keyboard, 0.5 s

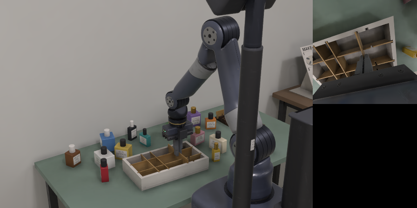R 68 834 1468, 1 100 -1, 88 -1 48, 2. Base. Camera 899, -1 39 92, 100 2 0

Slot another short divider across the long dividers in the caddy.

> d1 f12 x2
